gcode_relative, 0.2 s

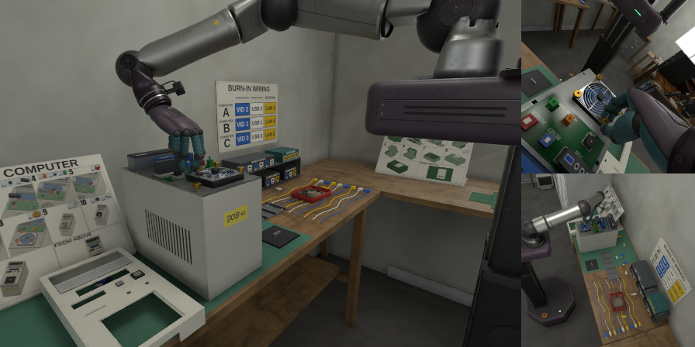R 492 253 273, 0 -1 -100, -97 -23 0, 8, tips 14 35 124, 23 58 125, 6 58 124, -10 43 56, -22 42 51. Base. Camera -27 614 422, 63 -73 -26, -76 -65 0

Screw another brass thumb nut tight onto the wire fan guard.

G91 G1 X0.0 Y0.0 Z0.0 A-0.2 B0.1 C-5.0 S0.0
